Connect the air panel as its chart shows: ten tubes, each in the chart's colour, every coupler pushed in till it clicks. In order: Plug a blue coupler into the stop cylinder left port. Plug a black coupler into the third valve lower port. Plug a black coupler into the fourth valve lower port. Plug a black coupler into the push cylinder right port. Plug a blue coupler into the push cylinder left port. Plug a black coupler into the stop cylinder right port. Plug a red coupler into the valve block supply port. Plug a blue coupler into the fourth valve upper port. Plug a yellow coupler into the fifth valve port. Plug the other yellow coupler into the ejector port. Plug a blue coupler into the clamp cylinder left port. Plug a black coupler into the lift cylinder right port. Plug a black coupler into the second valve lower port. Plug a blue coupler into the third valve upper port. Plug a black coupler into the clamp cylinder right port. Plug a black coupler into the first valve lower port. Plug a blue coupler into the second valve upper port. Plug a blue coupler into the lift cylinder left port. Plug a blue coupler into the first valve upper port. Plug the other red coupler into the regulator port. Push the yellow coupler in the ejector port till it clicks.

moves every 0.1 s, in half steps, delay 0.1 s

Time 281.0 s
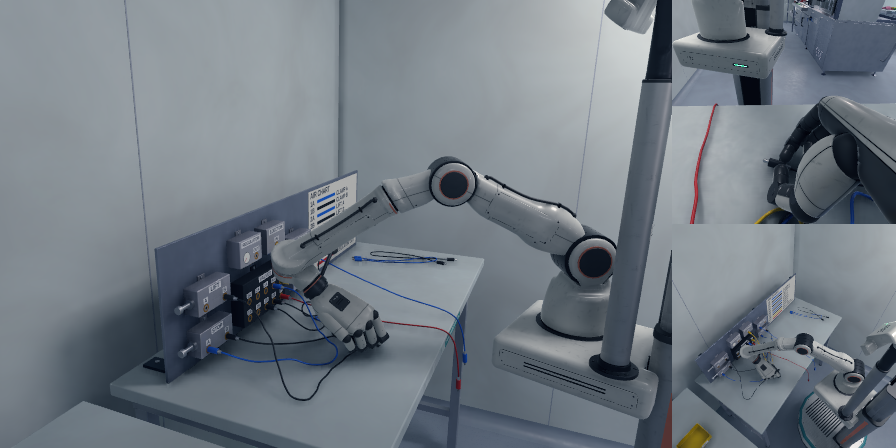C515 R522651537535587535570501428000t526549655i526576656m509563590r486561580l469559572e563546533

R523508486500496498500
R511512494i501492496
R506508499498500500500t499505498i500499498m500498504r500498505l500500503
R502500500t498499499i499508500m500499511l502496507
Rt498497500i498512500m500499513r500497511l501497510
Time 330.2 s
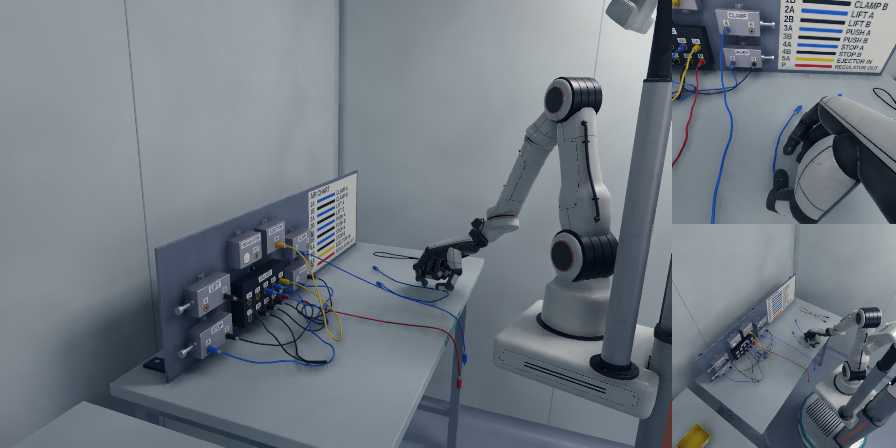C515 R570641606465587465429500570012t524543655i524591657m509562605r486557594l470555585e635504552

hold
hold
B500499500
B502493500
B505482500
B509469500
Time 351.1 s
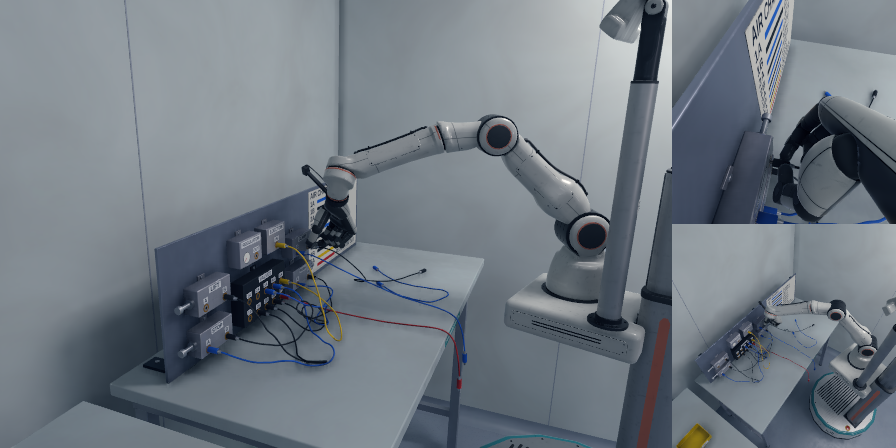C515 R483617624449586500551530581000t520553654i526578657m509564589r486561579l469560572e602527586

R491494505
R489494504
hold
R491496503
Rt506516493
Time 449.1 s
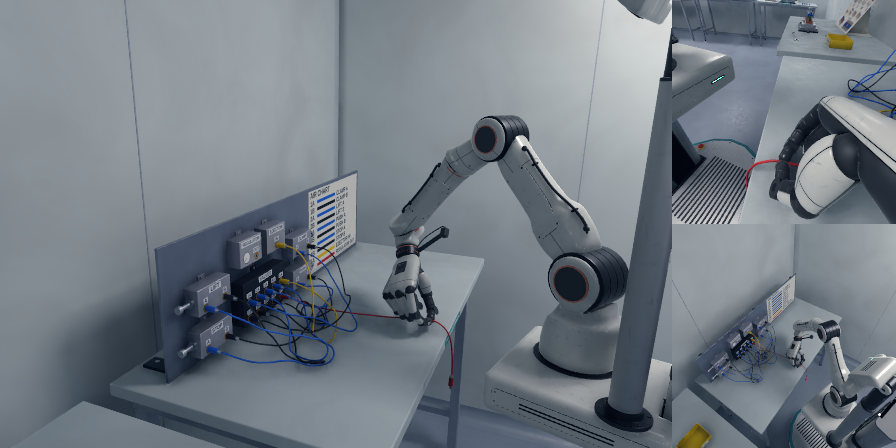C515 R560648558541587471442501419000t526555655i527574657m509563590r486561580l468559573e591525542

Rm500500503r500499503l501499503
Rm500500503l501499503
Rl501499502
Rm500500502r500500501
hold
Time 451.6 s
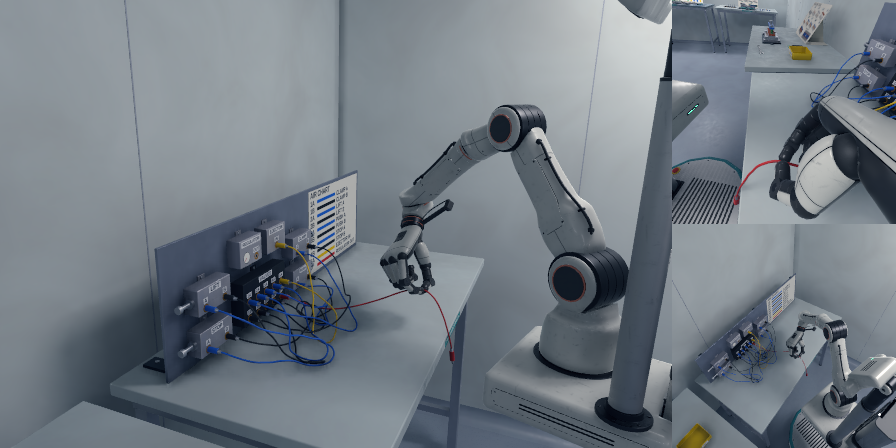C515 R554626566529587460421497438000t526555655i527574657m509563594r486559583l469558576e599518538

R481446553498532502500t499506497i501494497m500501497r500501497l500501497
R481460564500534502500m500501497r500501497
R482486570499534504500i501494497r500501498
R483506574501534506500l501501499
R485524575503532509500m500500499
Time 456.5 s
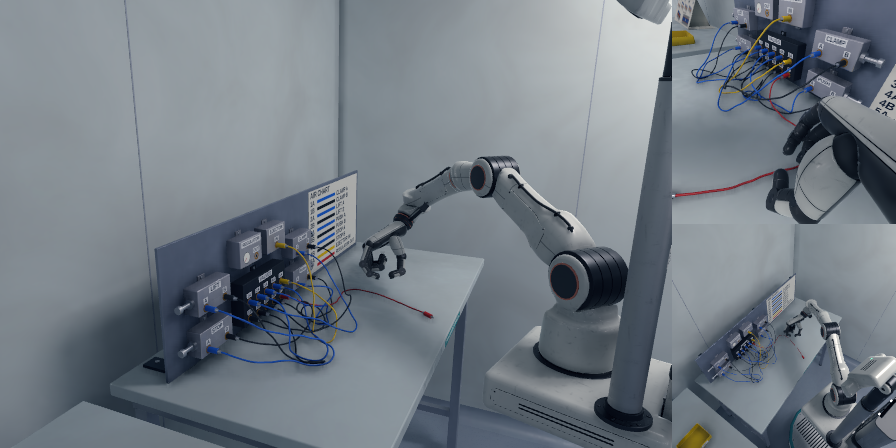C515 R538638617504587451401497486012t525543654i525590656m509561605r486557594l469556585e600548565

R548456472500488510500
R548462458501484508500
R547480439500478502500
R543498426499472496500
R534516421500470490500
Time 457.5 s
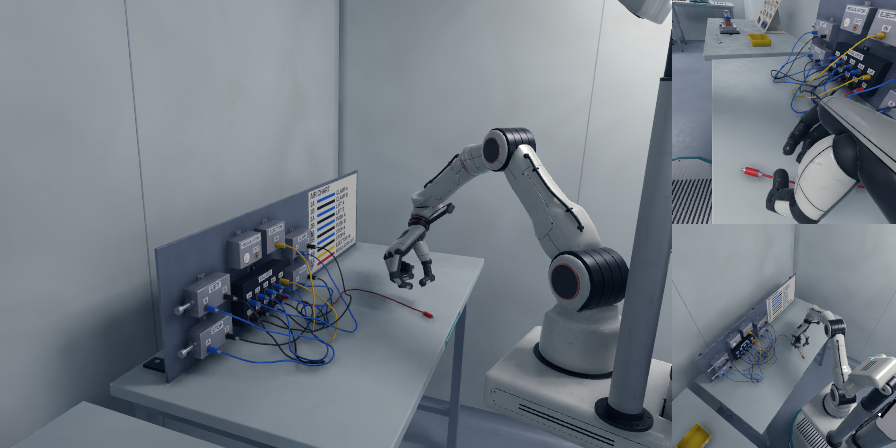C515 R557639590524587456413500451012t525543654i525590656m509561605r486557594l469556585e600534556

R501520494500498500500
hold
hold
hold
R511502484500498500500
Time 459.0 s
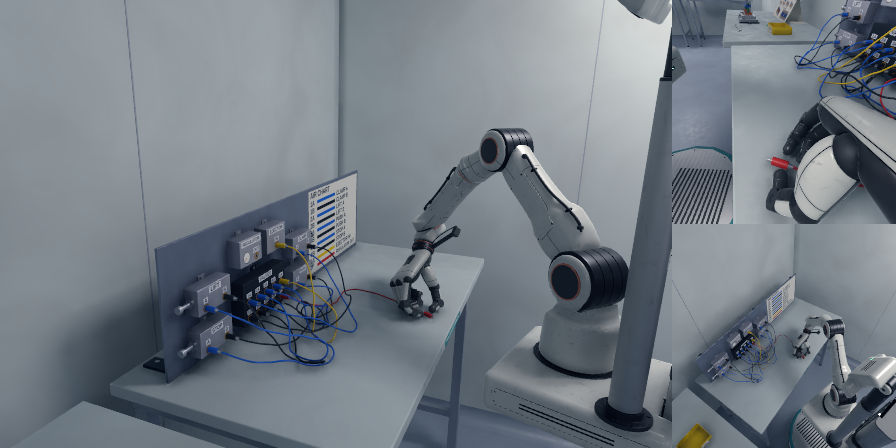C515 R563653580528587458416500445012t525543654i525590656m509561605r486557594l469556585e599533555

hold
Rt499503501i500496501
Ri500496501
Rt499502501i500496501
Rt499503500i500495500
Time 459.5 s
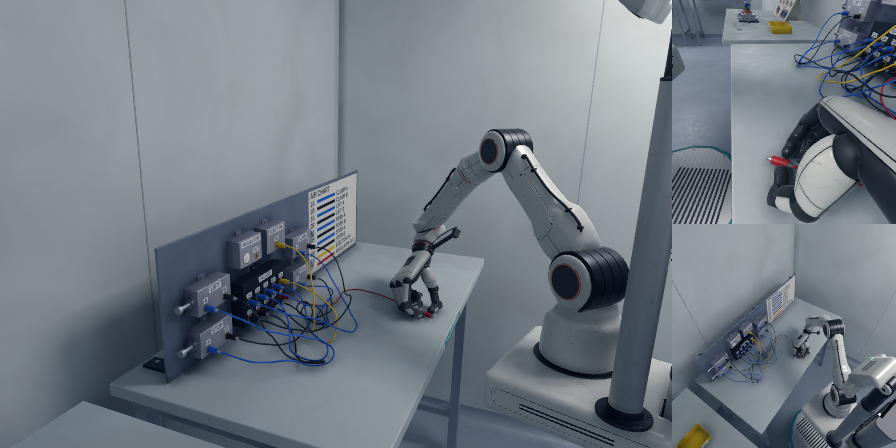C515 R562653580528587459416501445003t525548655i525583657m509561605r486557594l469556585e599533555

Rt499504500i501495500
Rt499504500i501495500
Rt499500500i500499500
Rt499503498i500497498m500500498r500500497l501500498
Rt500506497i501494496m500499495r500500496l501501496
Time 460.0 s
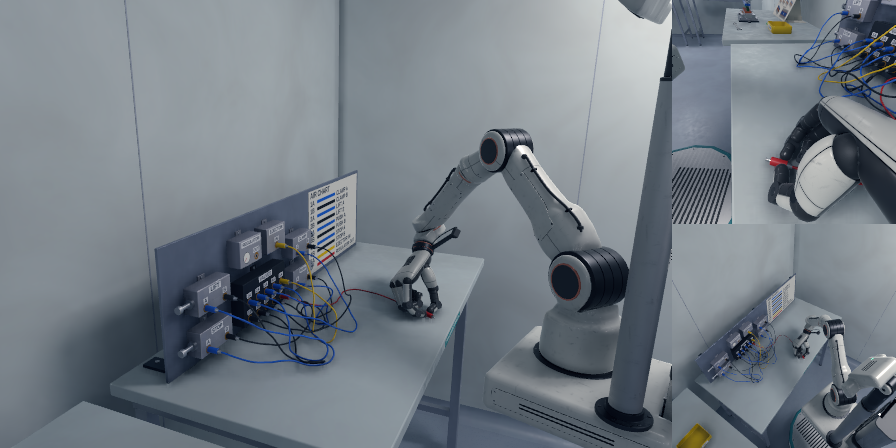C515 R562653580528587459416501445000t525550654i526579657m509561605r486557594l469556585e599533555

Rt500508497i501493496r500500496
R502502498t500509497i501492496m500500495r500500496l501501496
Rm500500495r500500496l501501497
Rr500500496l500501497
Rm500500496r500501496l500500497
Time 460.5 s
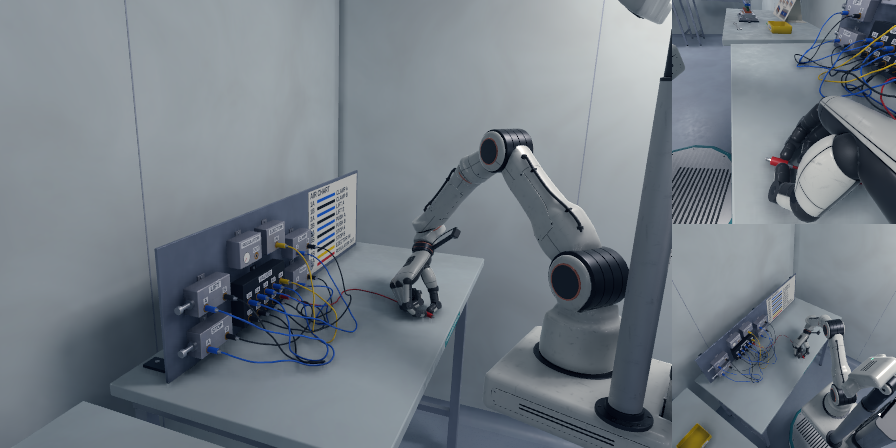C515 R563653580528587459416501445000t525551654i526578656m510561597r486557587l470557579e599533555

Rm500500496r500501496l500501497
hold
Rm500501497r499501496l500501497
hold
R500500498t501510496i502491495m500502498r499502498
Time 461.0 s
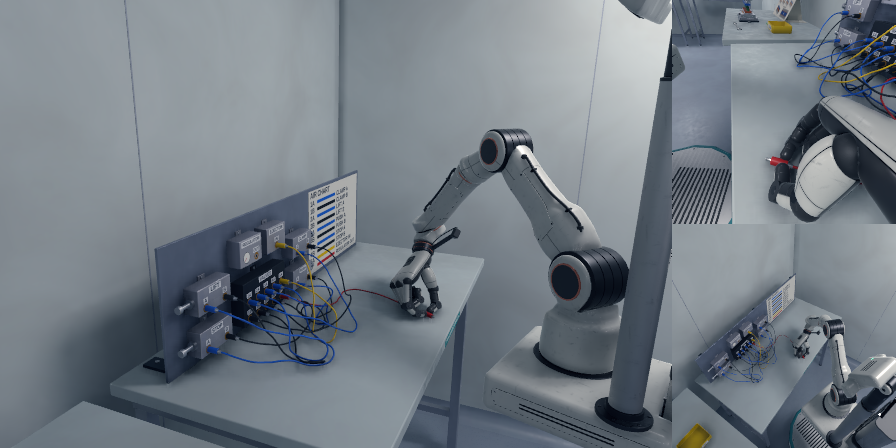C515 R563653580528587459416501445000t525551654i526578656m510562591r486558581l469559574e599533555

R500488498t501515493i503485492
R500472498t501516493r500502499
R496452497500502500500t501513494i502488494m500501499r500502498l500501499
R489438494500508502500t501508497i502492497m500501498l500501498
R473424491500522502500t500507497i501493497
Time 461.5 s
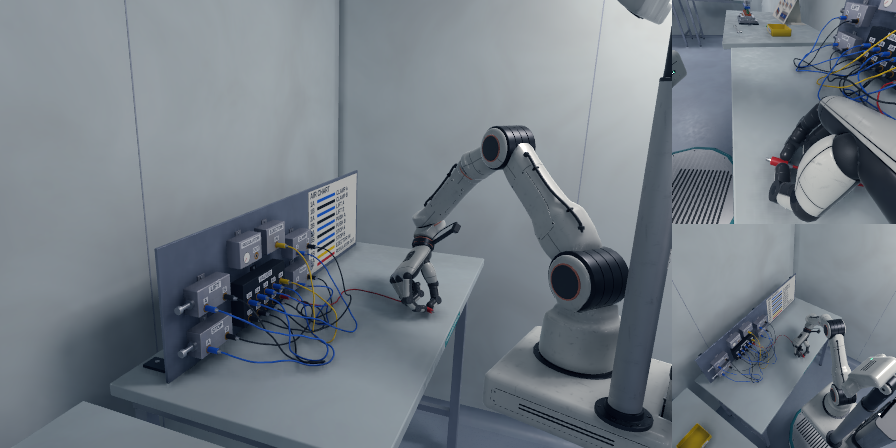C515 R562646580527587459416500446000t525552654i526578656m510564590r486561579l469560572e601528551

R457414489500534502500t501509496i502491496
R442406486499542504500t501511495i502489494l501500501
R434404484499548506500t502513494i503488493m500500501
R428404481499552508500t502515493i502486492
R424408481499554508500t502516492i502485491
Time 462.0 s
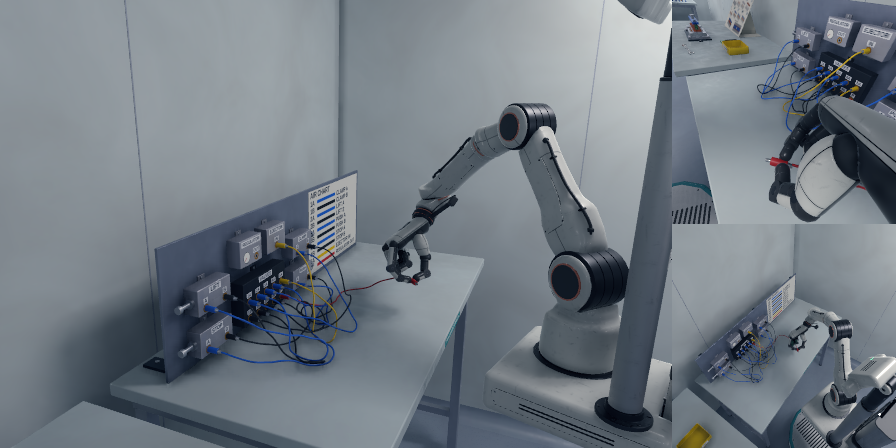C515 R546622577507588453402498480000t525551654i528578656m510564589r486561579l469560572e607513534

R422420480496556510500t502517491i503484490
R420430480498558512500i503484491
R423444478498556512500
R423458478498556514500
R420470480498558514500
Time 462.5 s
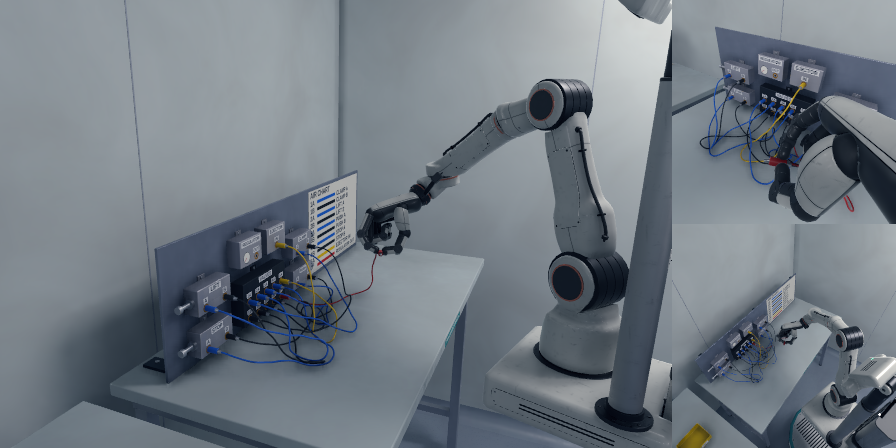C515 R522602572475586455406490532000t524551655i534577657m510564589r486561579l469560572e613504511

R423480478498558512500
R426488479498558510500t505518491i495484490
R430492480496558510500
R433496478493560505500
R435500477492560501500t506517491i503484490
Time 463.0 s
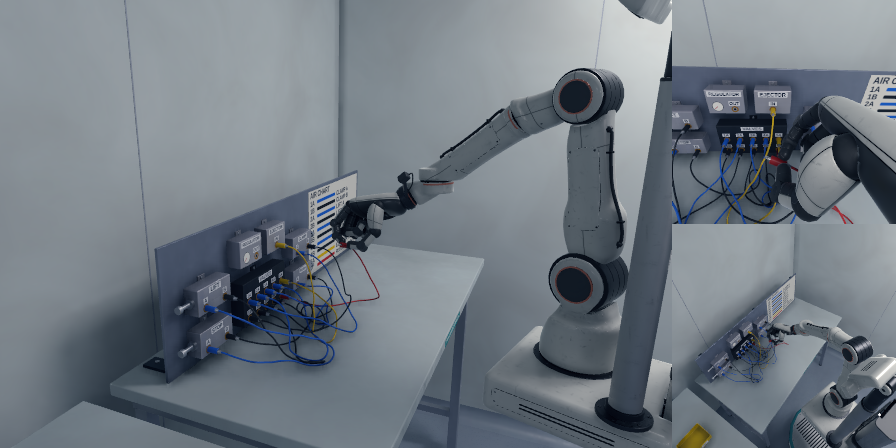C515 R500598567448581472437485576000t523552654i526578657m510564589r486561579l469560572e617501497

R437498477490558498500
R441498476487556496500
R442492474485556495500
R442490474483554495500
R442494472479552494500
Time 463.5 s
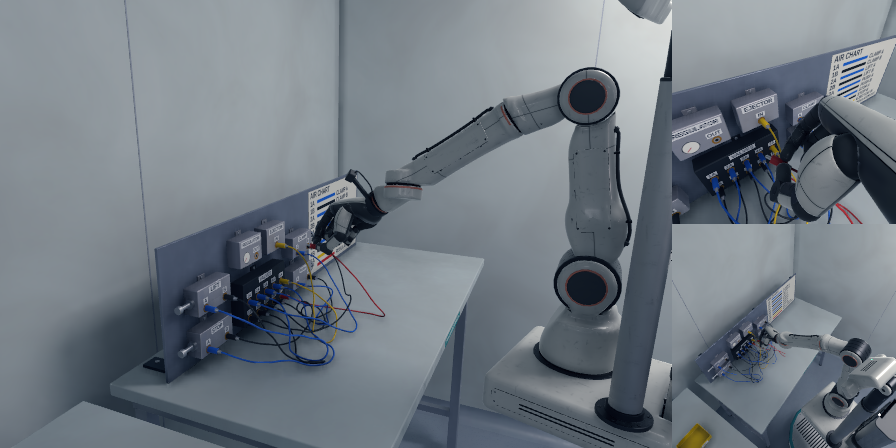C515 R482597562440580493486498599000t524552654i526577657m510564589r486561579l469560572e611501496

R444496470475548494500
R448496471473542493500
R454496472472538495500
R461498477474530496500
R467500482478524496500
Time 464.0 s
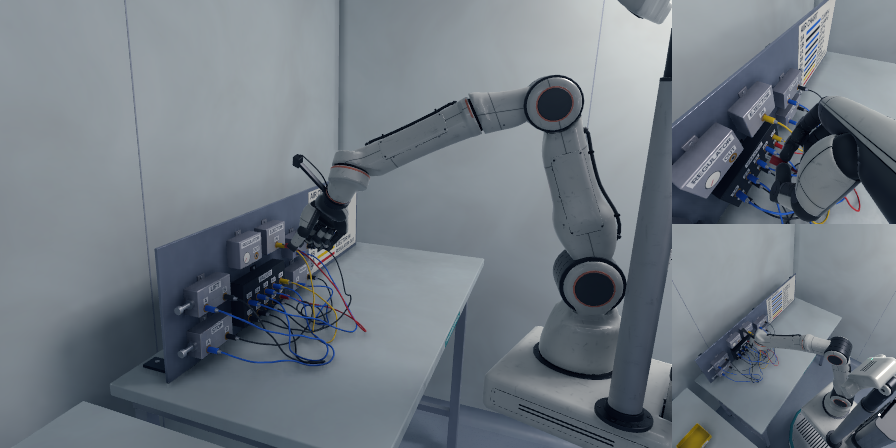C515 R469596555442581499529522593000t524552654i526578657m510564589r486561579l469560572e594506498

R471512491484516497500
R470526497490510498500
R473532505
R480528509
R493514507
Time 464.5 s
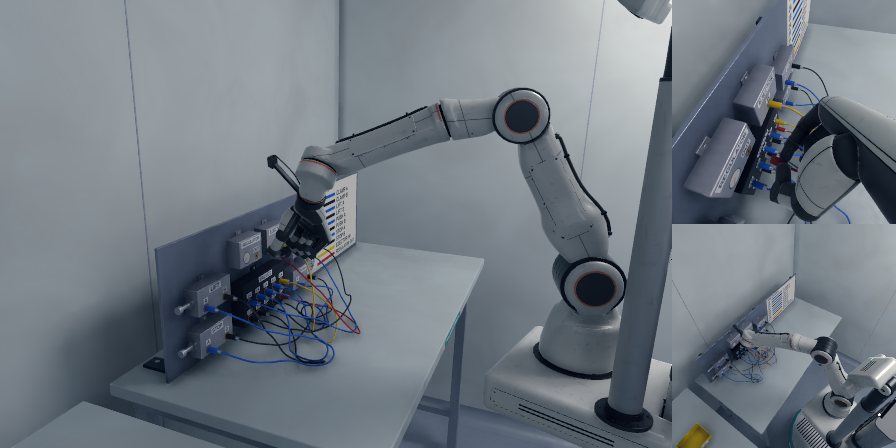C515 R460602553444583497540530587000t524552654i526578657m510564589r486561579l469560572e583511501

hold
R504496501500500502500t506515492i503486491
Rt506511495i502490494m500500499l500500499
R502498502t505507497i501493496
R493498507497498495500
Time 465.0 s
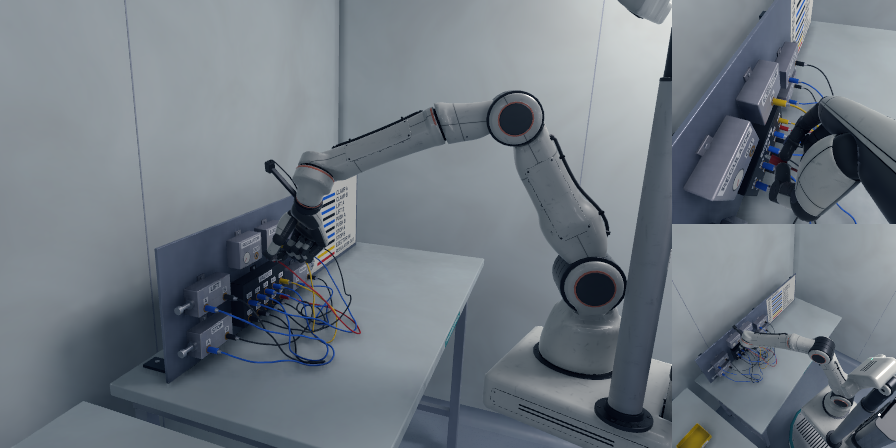C515 R459603554443582497539531587000t526552654i527578657m510564589r486561579l469560572e582511501

R486498512495494491500t502508497l501500500
R481498515494492489500t502509496
R483498513493494491500t501510495i501491495
R488498510497496495500t501509496i501493496
R495498505t502510495i502491495
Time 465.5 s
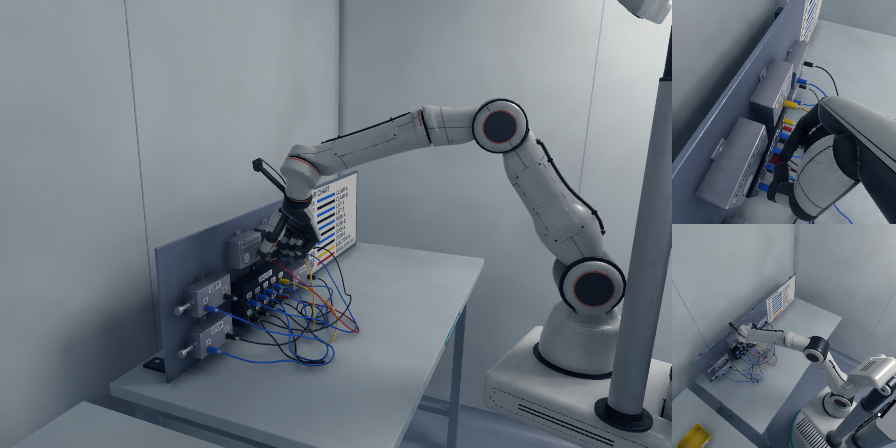C515 R455604557451586490538532587000t527551655i526578657m510564588r486561579l469560571e575516504

R498496502i502492495
Rt501508496i501493496
R498496502
R498494502t501509495i501492495m500500501l500499501
Rt502509496
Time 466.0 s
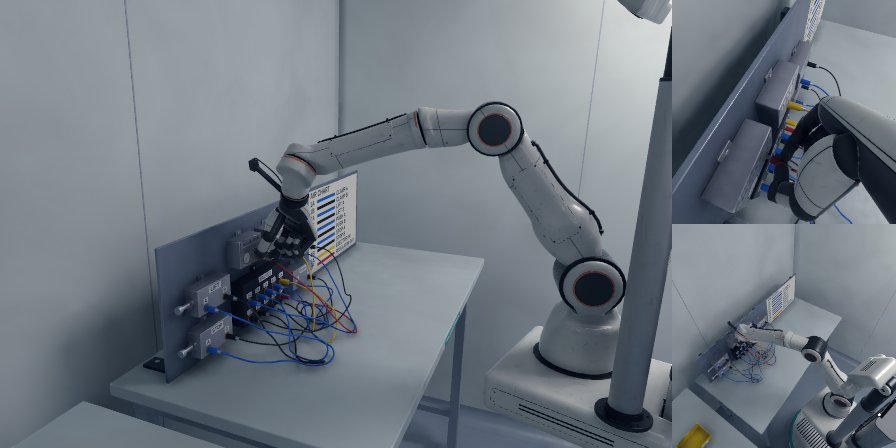C515 R454603557451586490538532587000t526551655i526578657m510564588r486561579l469560571e574517505

Rt502510495i502491495
Rt502512495i502489494l501500500
Rt503514493i503487492
Rt503516492i503485491
R500496502t503517491i503484490
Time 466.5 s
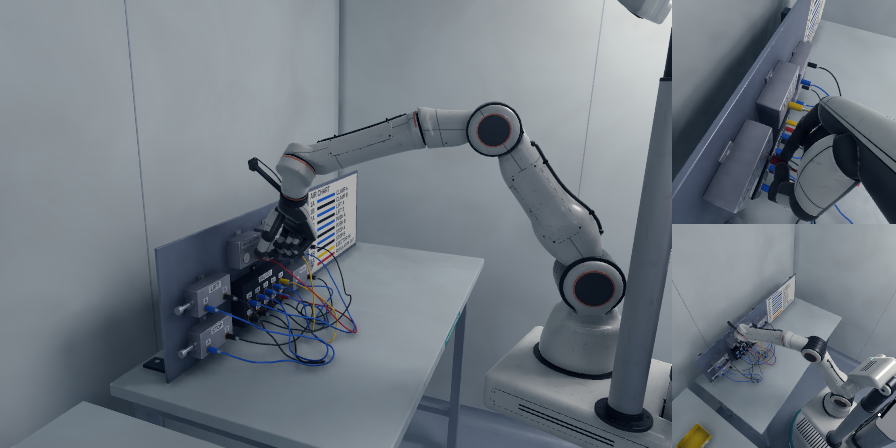C515 R454603557451586490538532587000t527552655i526578657m510564589r486561579l469559572e574517505

R498494502
R496492501
R492488499i497481487
R492488499
R494490497
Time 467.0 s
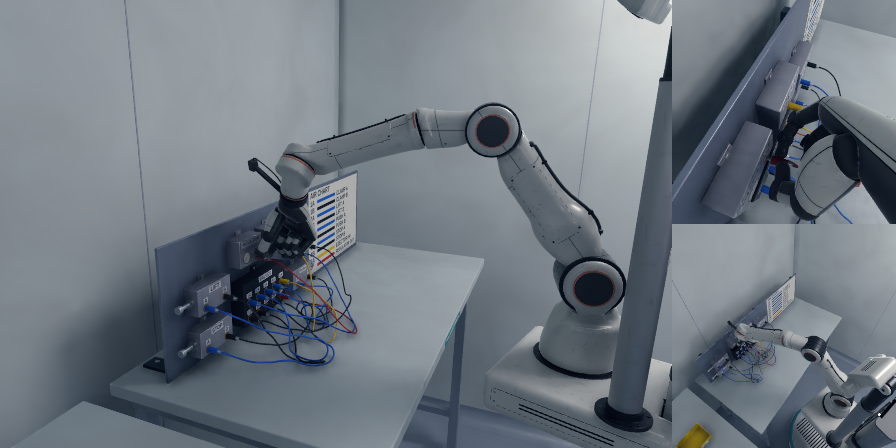C515 R453603558451586490538532587000t525554654i530580658m510564589r486561579l469559572e574517505

R496494497
R496496497t505515492i501481488
R494496497
R492494499
R490492496i499480487
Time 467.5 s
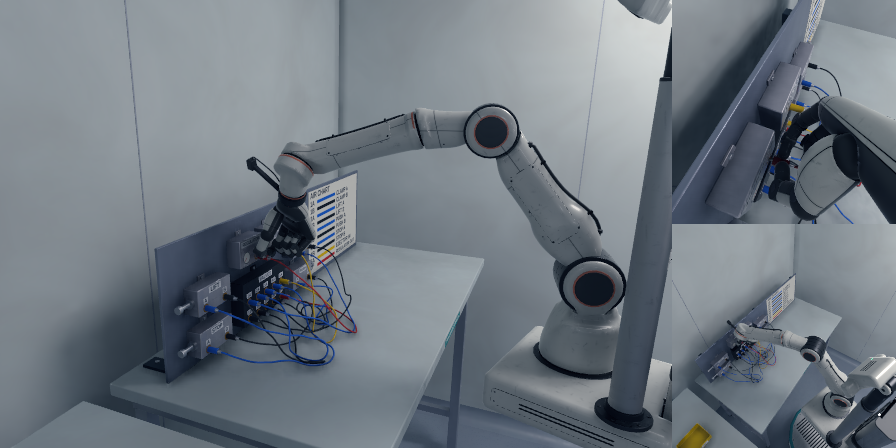C515 R453603558451587490538532587000t526553654i532580658m510564589r486561579l469559572e573518505

R490492496
hold
R496498497t505517491i504483490
R494496497
R494496499
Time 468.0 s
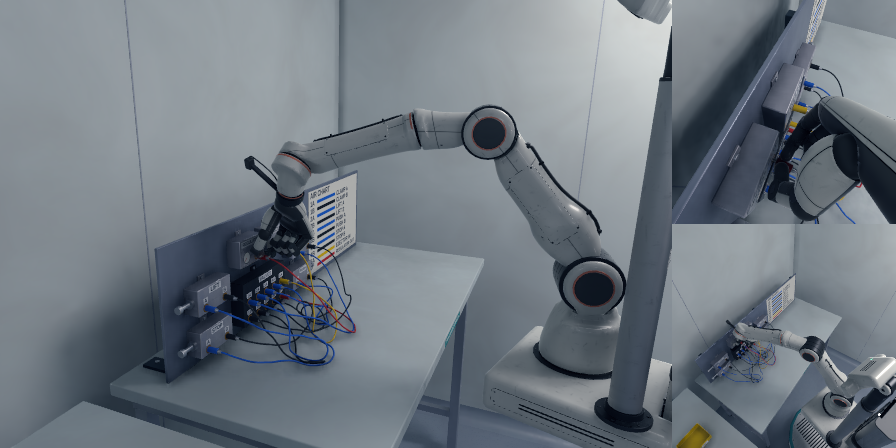C515 R452603558451586490538532587000t527552655i526578656m510564589r486561579l469559572e572518505

R492494499
R492494499
hold
hold
R492492499
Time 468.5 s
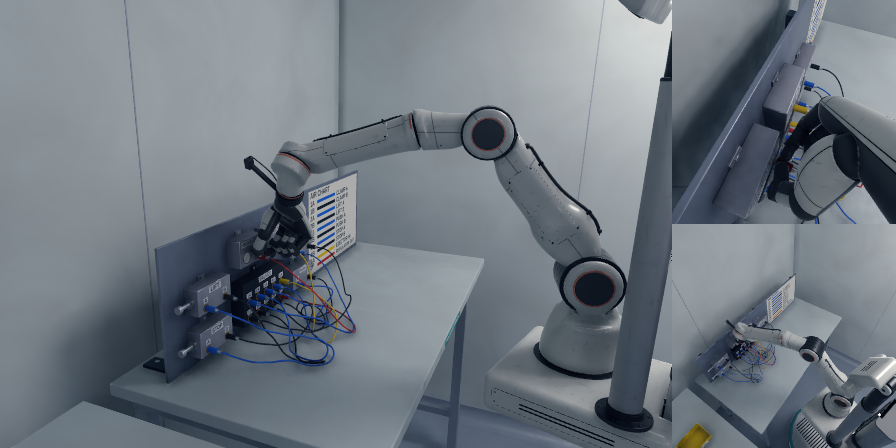C515 R451603558451586490538532587000t527552655i526579656m510564589r486561579l469559572e572519506

hold
R492492499
hold
R490494498t503516491
R490496498
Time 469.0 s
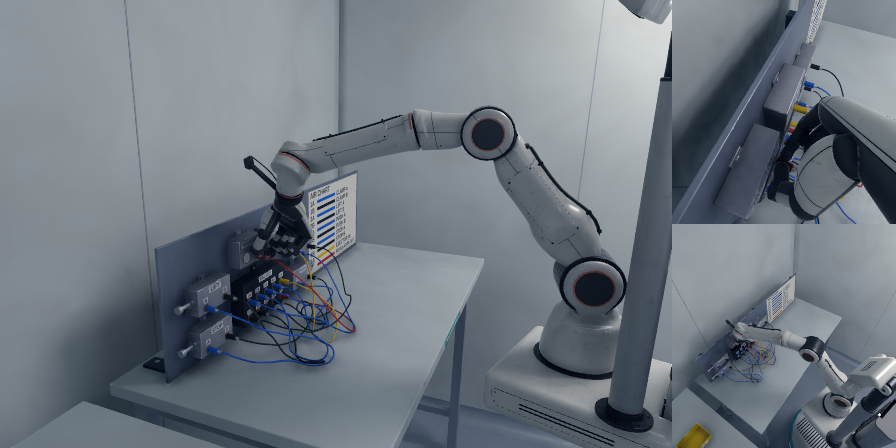C515 R451603559451586490538532587000t527552655i526579657m510564589r486561579l469559572e572519506

R492498499
hold
R496496501
R495494503
hold
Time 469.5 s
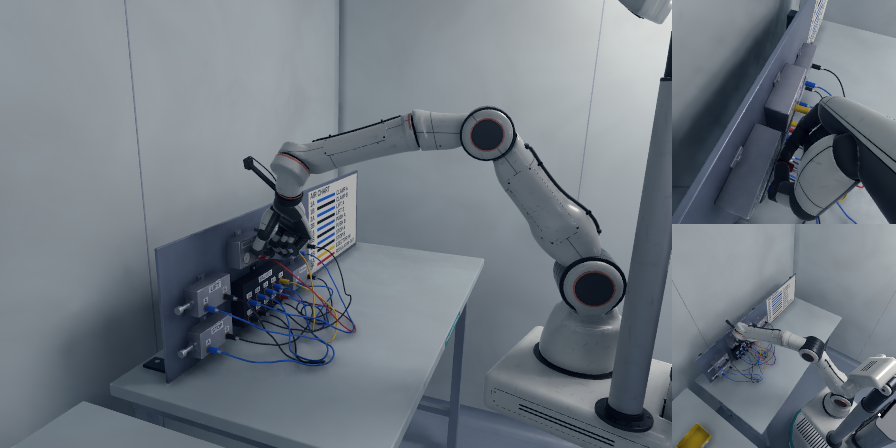C515 R451603559451586490538532587000t527552654i526579657m510564589r486561579l469559572e572519506

R494492501
R492490501
R492490499
R492492499
R492494501
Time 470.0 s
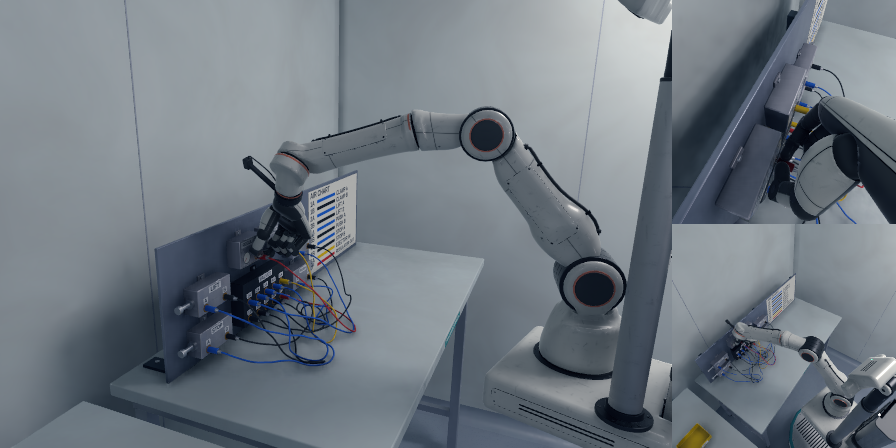C515 R451603559451586490538532587000t526552654i526579657m510564589r486561579l469559572e571519506

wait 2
R496494499
R498496500
R500496500
R502498500
hold
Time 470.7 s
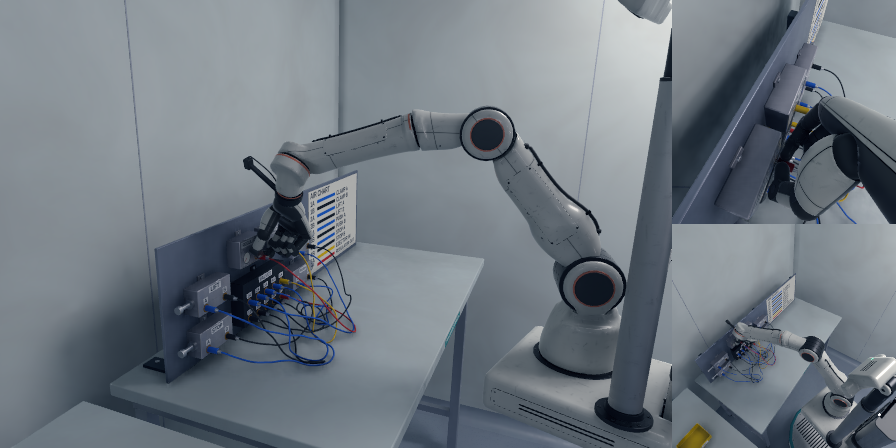C515 R451603559450586490538532587000t526552654i526579657m510564589r486561579l469559572e572519506

hold
Rt503512494i503487492m500500499
Rt502508496i502491495
Rt502505497i501493496
Rt500503498i500494497
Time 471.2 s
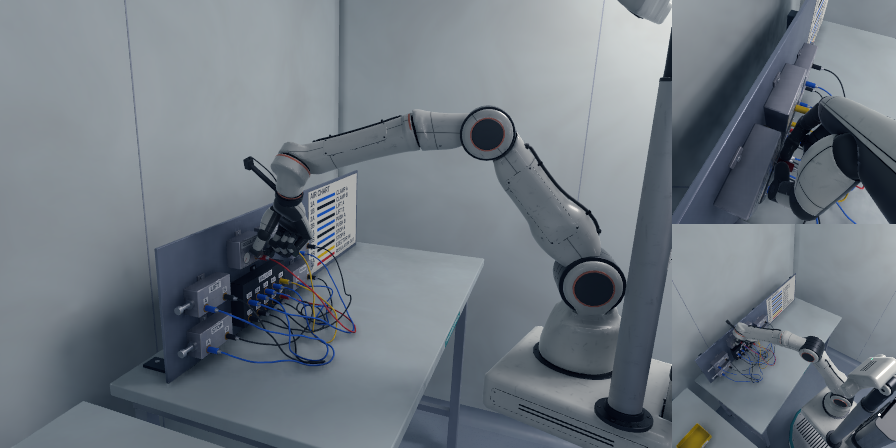C515 R451603559450586490538532587000t526552654i526579657m510564588r486561579l469559572e572519506

R502498498t500502499i500496498m500500501
R504498499t500502499m499500502r500499501l501500501
R507498497t499501499i500498499m499499504r500499503l501499503
Rm500499505r500498504l501498504
Rm500499505r500498505l501498504
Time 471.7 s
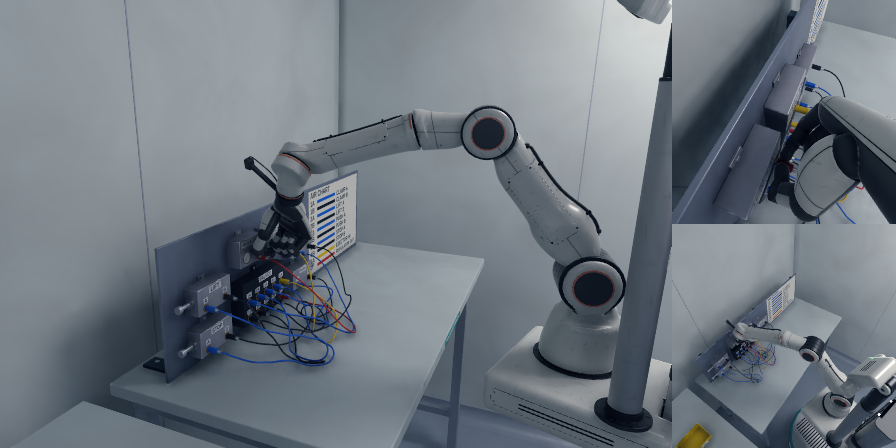C515 R451603559450586490537532587000t526551654i526579657m509563592r486560582l469558575e572518506

Rt499500500m500499505r500499504l501499504
Ri500499499m500499505r500499504l501499503
Rm500500504r500499503l501500503
R504498499i500499500m500500503r500499503
R506498499m500500503l500500502
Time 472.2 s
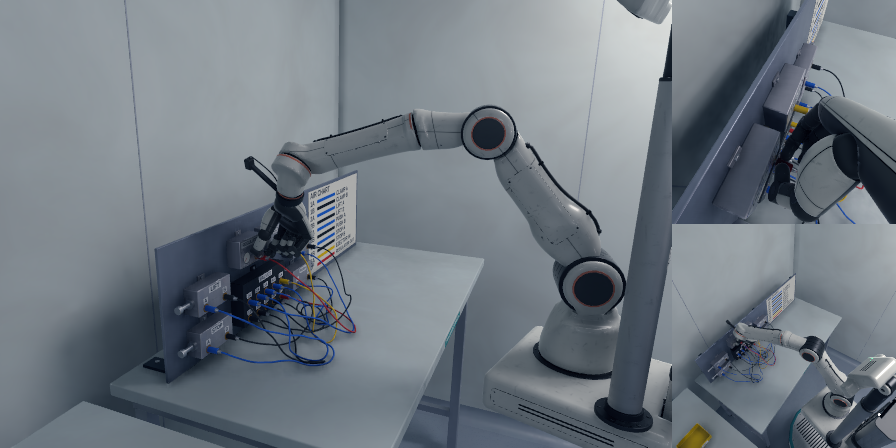C515 R451603559451586490537532587000t525551654i526579656m509562599r486558588l470557580e572518506

R507500497r500500502
R509500497l500499501
R509500497m500500501
R507500497r500500501l501500501
R507500497
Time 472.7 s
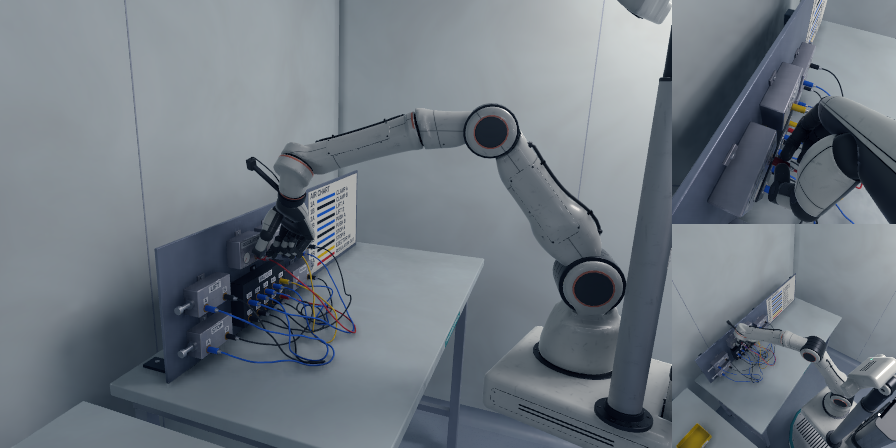C515 R452603558450586490537532587000t525551654i526579657m509561601r486558590l470556582e574517505

R506500499m499501501
hold
hold
R502498500m500500501
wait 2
Ri500498499
R502496500t500503499i501495498m500500499r500500499l500500499
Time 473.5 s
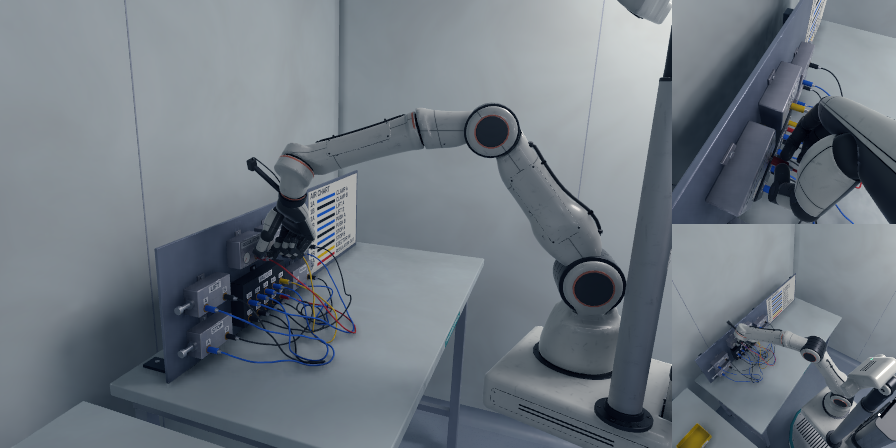C515 R453603558451586490537532587000t525551654i526579657m509561602r486558591l470556582e574517505

R500494500m500501497r500500498l500500498
Rm500501497r500500497l500501497
Rt500504499m500500497r499501497
R500494498i501495497m500500498l500501498
R500494500t501505498i501494497m500500498r500501498
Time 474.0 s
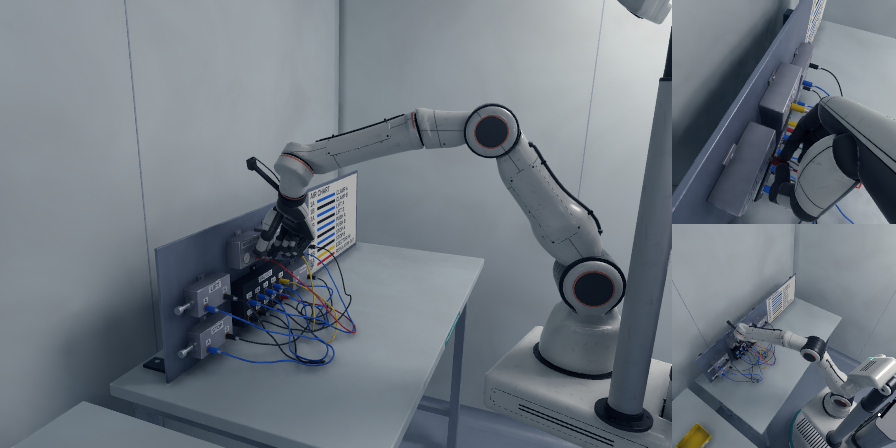C515 R453603558451586490538532587000t525551655i526578657m509562598r486558587l469557579e574517505

R498494500t501506498i501493497
Rt501506497i501492496m500500499
R496494499t501507497
R494494501i502491495
Rt502508496l501500499
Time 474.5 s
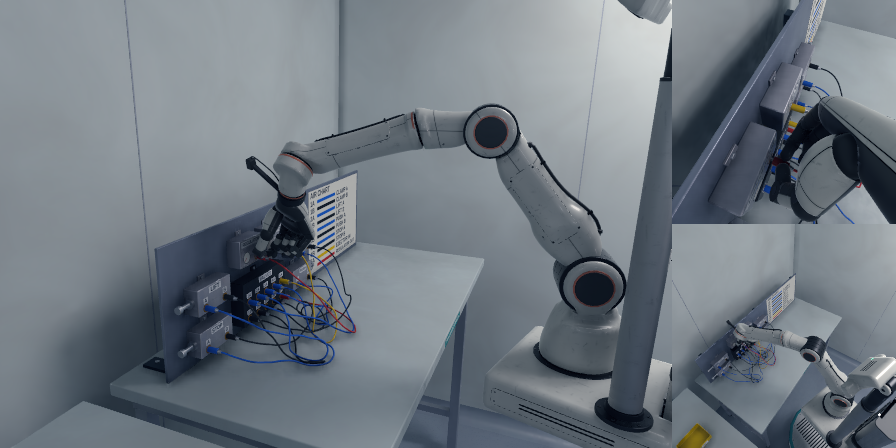C515 R452603558451586490538532587000t524552655i526579657m509562597r486559586l469557578e573518505

R496494501i502490495m500500499
R494494501
Rt503510496i502489494m500500499r499500499
hold
Rt503511495i502488493m500500498r500501498l500500499
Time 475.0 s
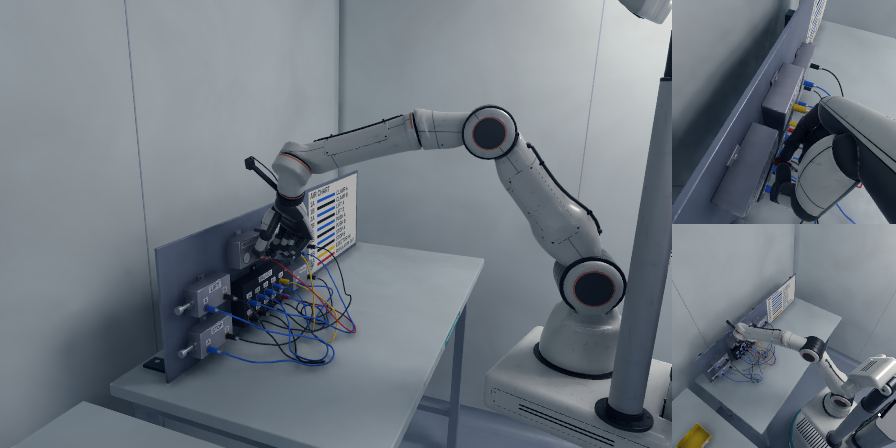C515 R452603558451586490538532587000t524552654i526579657m509562595r486559584l469557577e573518505

hold
R498494500t503512495i503486493r500501498l500501498
hold
R500492500t504513494i503485492m500501499
hold
R500492502t504514493i503484490m500501498r500501499l501500499
R500492502
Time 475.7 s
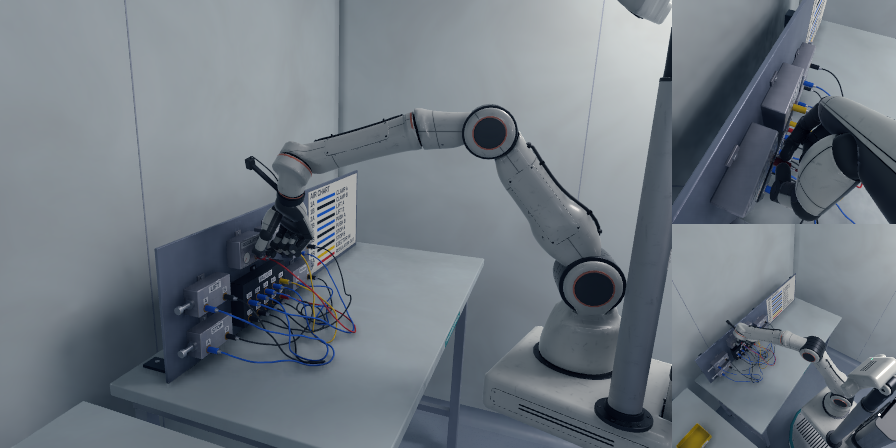C515 R452603558451586490538532587000t524553655i526579658m509563593r486560583l469558575e573518506

Ri501482489m500500498r500501498
Rt504515492i496481488l500501499
hold
Rt506516491i500480487m500500499r499500498l500501499
hold
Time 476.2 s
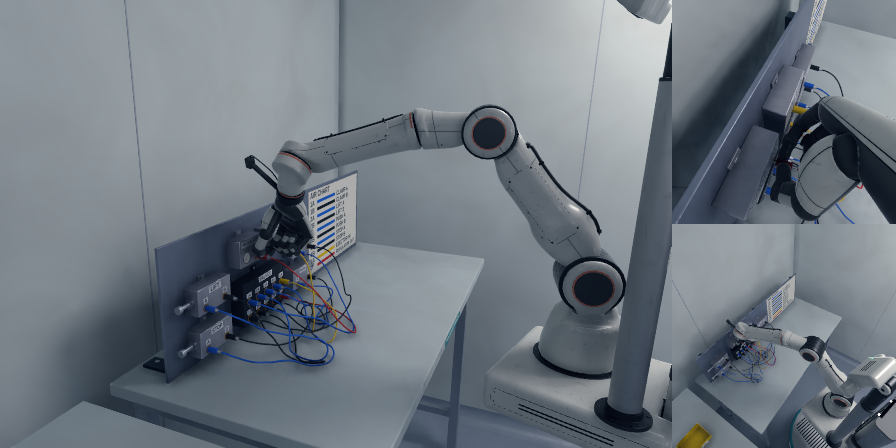C515 R452602559451586490538532587000t524552655i528579658m509563591r486561581l469559573e573518506

hold
Ri504482489m500501499r500501499
hold
Rt504514493i503485491l500500499
R502498498t503509495i502489494m500500499
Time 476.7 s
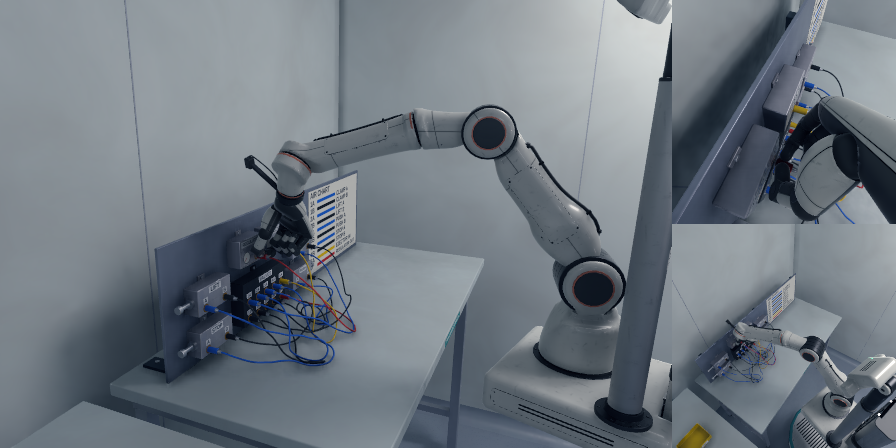C515 R451602559451586490538532587000t526552655i526578657m509564589r486561580l469560573e573518506

Rt503507497i502492496
R504500501t501505497i501494496l501500500
Rt501504498i501495497
Rt500502498i501496498m500500502r500500501l501499501
R502498500t499502499i500497499m500499504r500499503l501498503
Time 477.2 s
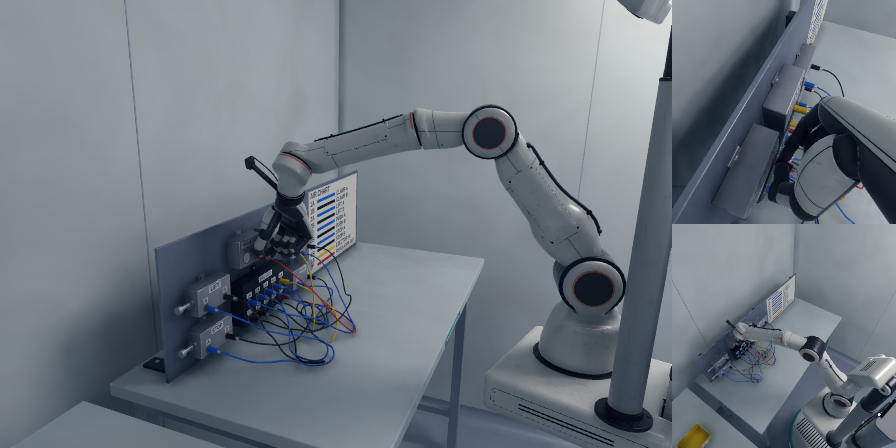C515 R452603559450586490537532587000t526551655i526578657m509564588r486561579l468560572e573518506

Rm500499505r500498504l501498504
Ri500498499m500499505r500498505l501499504
Rt500501499m500499505r500499504l501499504
Rm500499505r500499504l501499503
Rm500500504r500499503l501499503
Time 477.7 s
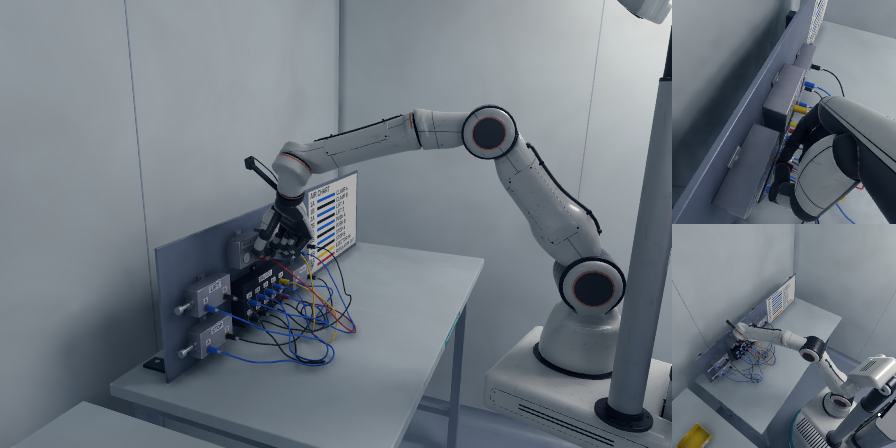C515 R451603559450586490537532587000t525551655i526578657m509562596r486559586l469557578e573518506

Rm500500503
R506498501m499500503r500499502l501500502
hold
Rr500500502
R504496499m500500501l500500501
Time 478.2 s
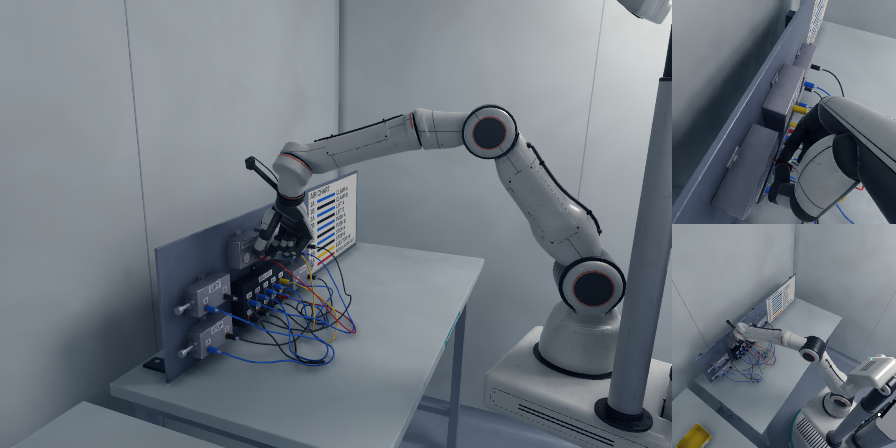C515 R452603559450586490537532587000t525551655i526578657m509561601r486557589l470556581e573518506

hold
Rt500502499m500500502
R502496500t500504498i501496498m500501500r500500499l501500499
Rt500507497i501493496m500501497r500501496l501501497
R502494498500500500500t501509496i502491495m500500495
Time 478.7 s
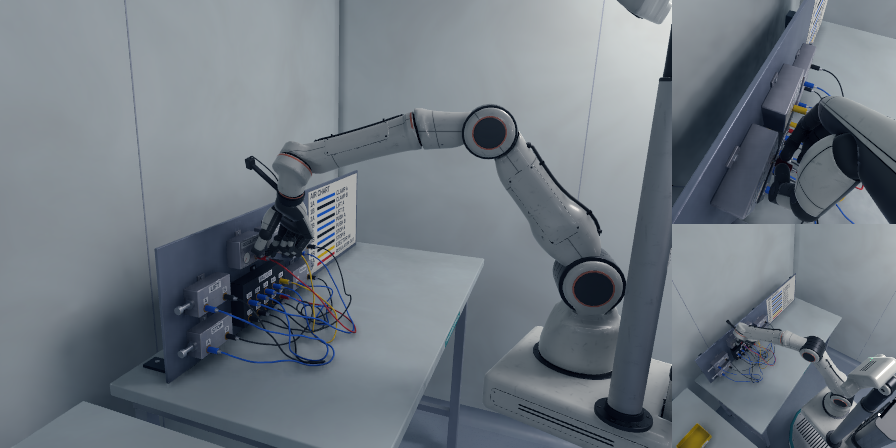C515 R452603559451586490538532587000t525551655i526578657m509562600r486558589l470556581e573518506

Rm500500496r500501496l501501497
R500494500m500500496r500501496l500501497
Rt501510495i502489494m500500496l500501497
R498496502t501512494i502488493m500500496r499501496l500501497
R498496502t501514493i502486492m500500496r499501496l500501497
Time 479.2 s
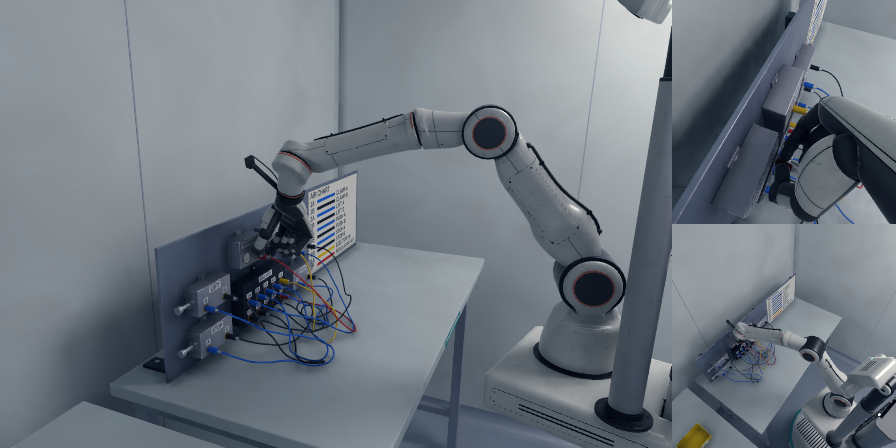C515 R452602559451587490538532587000t525551655i526578657m509562593r486559583l470558575e573518506

R496496501t502516492i503484491m500501497l500501497
R496496501t503517491i504483490m500502498r500502498
R496494501t503518491i504482489m500502498
R496494501r500501499
hold
